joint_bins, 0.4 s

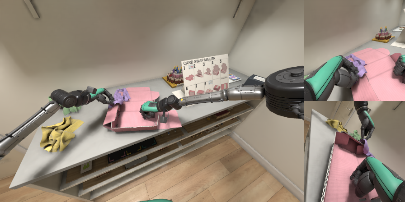R joints 103 34 -126 92 -25 8 114, 543 -10 15, 13 24 -96, 42 87 28, 0, tips 21 44 80, 18 41 122, 6 44 74, -10 40 67, -22 39 60. L joints 41 50 -34 104 55 -48 38, 592 166 105, 15 -46 -87, -98 6 -20, 0, tips 17 -42 123, 24 -53 125, 5 -53 124, -10 -43 56, -22 -42 51. Torso joints 230. Base. Head -6 33. Camera 149 -8 489, 75 -9 -66, -10 -99 1

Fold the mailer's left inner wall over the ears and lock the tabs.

128 128 128 128 128 128 128 0 128 128 128 127 130 129 128 128 128 128 128 128 128 128 128 128 128 128 129 127 128 129 0 128 128 128 128 128 128 128 128 128 128 128 128 128 128 128 128 128 128 128 128 128
